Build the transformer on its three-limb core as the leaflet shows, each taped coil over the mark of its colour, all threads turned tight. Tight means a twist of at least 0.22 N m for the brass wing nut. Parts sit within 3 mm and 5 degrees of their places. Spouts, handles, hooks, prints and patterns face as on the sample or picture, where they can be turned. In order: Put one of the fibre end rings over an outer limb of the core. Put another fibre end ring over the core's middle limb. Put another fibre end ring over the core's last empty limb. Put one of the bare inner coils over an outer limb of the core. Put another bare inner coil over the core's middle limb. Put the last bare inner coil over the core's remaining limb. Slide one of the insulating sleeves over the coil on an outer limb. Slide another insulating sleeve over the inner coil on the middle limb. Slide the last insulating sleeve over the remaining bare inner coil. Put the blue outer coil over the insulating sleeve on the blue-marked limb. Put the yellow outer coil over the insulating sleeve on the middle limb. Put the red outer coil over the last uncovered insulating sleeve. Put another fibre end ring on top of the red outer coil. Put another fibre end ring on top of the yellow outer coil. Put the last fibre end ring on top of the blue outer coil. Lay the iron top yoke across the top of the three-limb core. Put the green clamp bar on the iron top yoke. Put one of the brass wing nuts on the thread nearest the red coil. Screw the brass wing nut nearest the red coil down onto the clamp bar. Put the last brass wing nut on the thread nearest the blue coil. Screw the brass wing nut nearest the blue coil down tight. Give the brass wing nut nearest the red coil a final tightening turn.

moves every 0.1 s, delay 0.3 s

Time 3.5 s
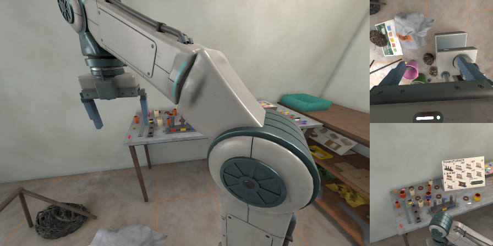C530 R457542327500600500599500515110e520525283 E491530

hold
R500499500
R500496500e500496500
R500491500e500491500
R501487500e500486499
R500483500e500482499
R500479500e500479500
R500475500e500477502
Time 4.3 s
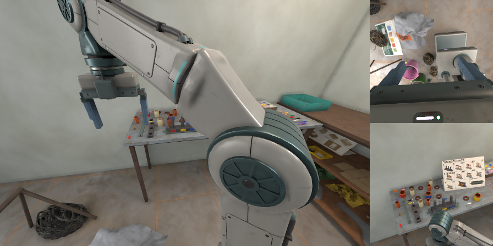C530 R457541327500600500599500515110e520526283 E491530

R501472500e499478504
R500473500e498478503
R499476500e499478501
R500479500e500477499
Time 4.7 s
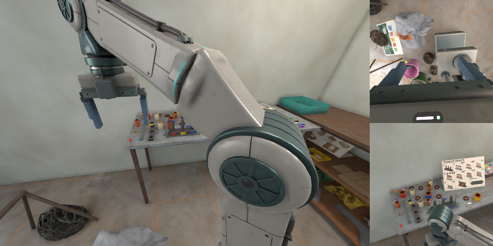C530 R457541327500600500599500515110e520526283 E491530

R501478500e501477499
R501477500e500477500
R500476500e500478501
R500478500e500478500
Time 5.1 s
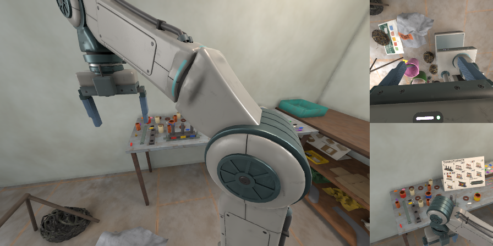C530 R457540327500600500599500515110e519526284 E491530

R500479500e500478499
R500478500e500478500
R500478500e500478500
R500479500e500478500
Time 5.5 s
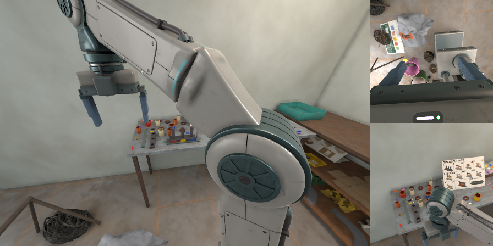C530 R457540327500600500599500515110e519526284 E491530

R500479500e500478499
R500477500e500478500
R500477500e500477500
R500477500e500477500
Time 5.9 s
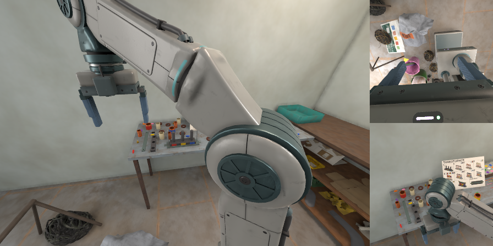C530 R457540327500600499599500515110e519526284 E491530

R500477500e500477500
R500478500e500477499
R501478500e501477499
R501478500e501477499
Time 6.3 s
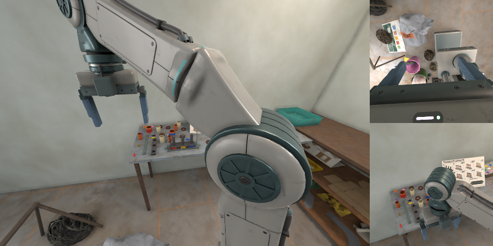C530 R457540327500600500599500515110e519526284 E491530

R500476500e500477501
R500476500e499477501
R500477500e500477500
R500479500e500477499
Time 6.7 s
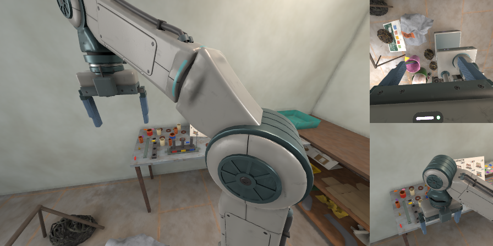C530 R457540327500600500599500515110e519526284 E491530

R500478500e500477500
R500478500e500477500
R500478500e501477499
R501481500e502476497
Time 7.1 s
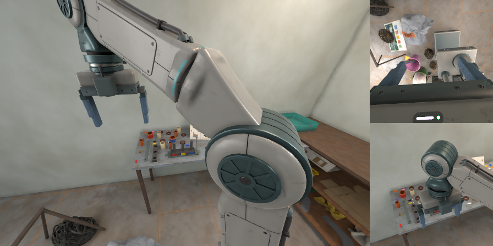C530 R457540327500600500599500515110e519526284 E491530

R500485500e502480496
R500490500e501487497
R500495500e500494499
hold
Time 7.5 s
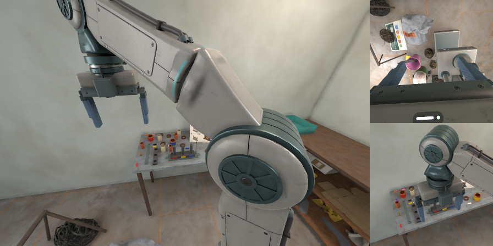C530 R457541327500600500599500515110e520526283 E491530

hold
hold
B500500499
B500500496
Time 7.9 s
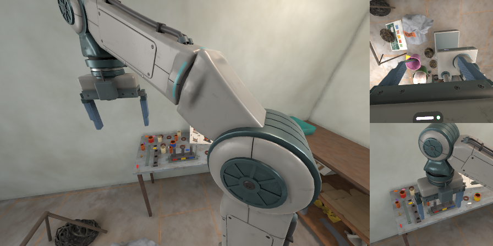C530 R457542327500600499599500515110e520525282 E491530

B500500492
B500500487
B500500484
B500500482
B500500483
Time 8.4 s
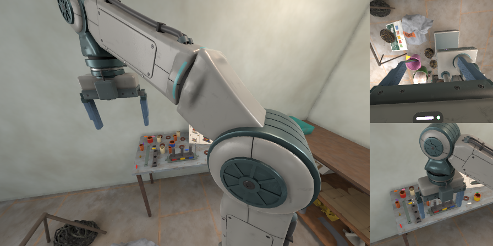C530 R457542327500600500599500515110e520525282 E491530

B500500484
B500500486
B500500489
B500500493
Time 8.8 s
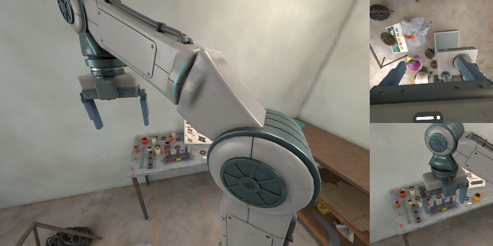C530 R457542327500600500599500515110e520525282 E491530

hold
hold
hold
B500500500
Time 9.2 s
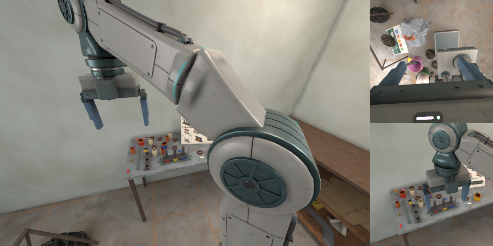C530 R457542327500600500599500515110e520525282 E491530

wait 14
E503501
E515505
E537512
E565522
E595531
E622540
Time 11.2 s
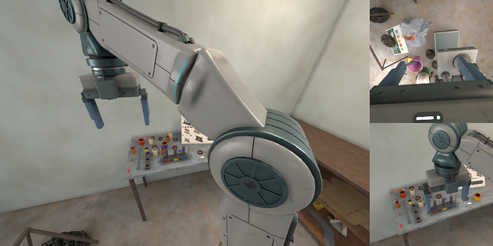C530 R458542327500600500599500514110e521525282 E492530

E646548
E664554
E677559
E683561
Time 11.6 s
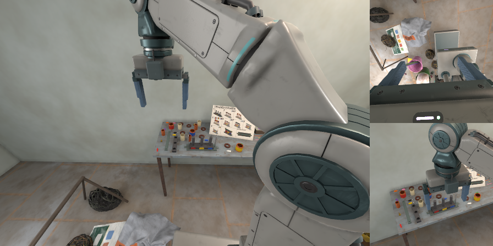C536 R490540336500600500598500482110e535523274 E510536

E683561
E676558
E663554
E644548
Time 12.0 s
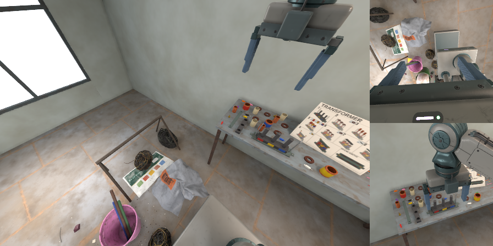C549 R558536320500600500564500423110e553520243 E550549

E621540
E593531
E562520
hold
